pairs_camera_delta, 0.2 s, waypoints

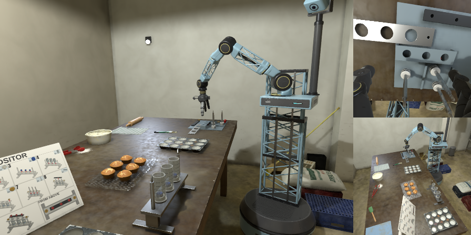R 268 -57 2242, 9 97 24, 28 -25 93, 152, tips 0 -89 176, 30 125 157, 0 87 178, -30 122 159. Base. Camera 566, -3 -98 -20

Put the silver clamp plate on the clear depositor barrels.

position x=-12 y=+9 z=+8 grip=-1 thumb thumb_x=+0 thumb_y=+0 thumb_z=+0 index index_x=+0 index_y=+0 index_z=+0 middle middle_x=+0 middle_y=-1 middle_z=+0 ring ring_x=+0 ring_y=+2 ring_z=-2 | base forward=+0 left=+0 turn_left=+0.0
